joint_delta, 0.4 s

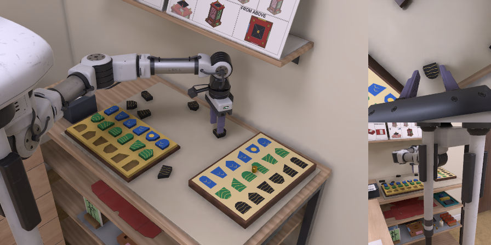R joints -16 84 88 73 -83 -90 -18, 820 -218 854, -1 0 -100, 62 79 0, 46. Torso joints 639. Base. Camera -192 -720 1722, 68 42 -61, 53 -85 1

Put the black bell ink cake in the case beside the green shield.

R516496496472509503453500 B500500500
